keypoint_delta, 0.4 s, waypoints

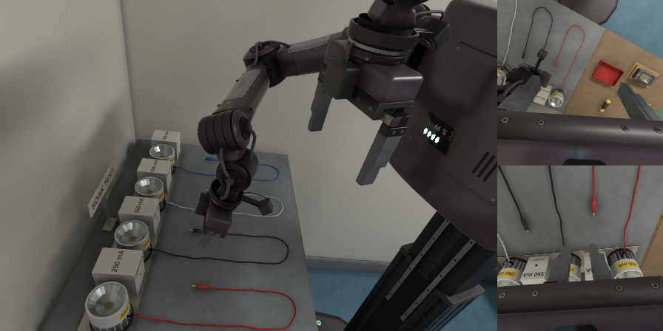R -25 563 447, -26 97 -1, 0 -1 -100, 26. L 150 216 339, 0 100 0, 35 0 -94, 110. Base. Camera 719, 8 61 79, 99 -13 0

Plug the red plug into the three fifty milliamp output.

R493504469522504501522505501 L500500500 B500500500
